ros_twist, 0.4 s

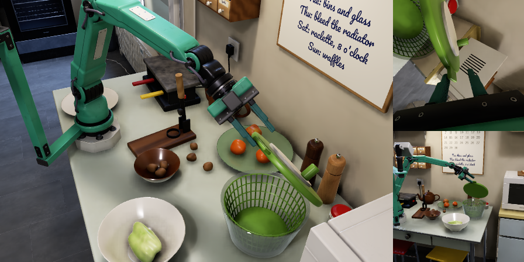R 630 -216 346, 77 -26 -58, 62 48 62, 40. Camera 706 -834 821, -28 74 -61, 94 35 0

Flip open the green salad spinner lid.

twist: {linear: {x: 0.124, y: 0.117, z: 0.079}, angular: {x: -0.31, y: 0.08, z: 0.44}}
gripper: {position: 0.040}
